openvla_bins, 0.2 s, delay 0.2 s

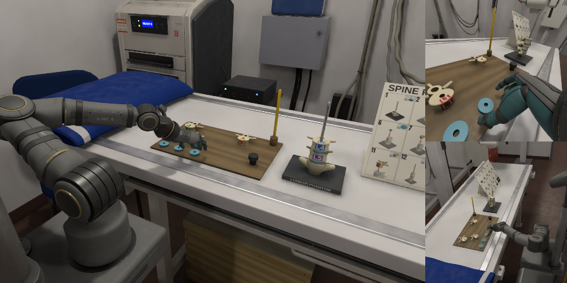R -63 20 965, 9 48 87, 98 9 -15, 43, tips 13 1 104, 13 78 106, 6 37 62. Base. Camera 515, 1 -88 -47

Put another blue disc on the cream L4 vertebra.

128 134 135 128 128 128 117 128 128 128 127 129 128 128 128 128 128 128 128
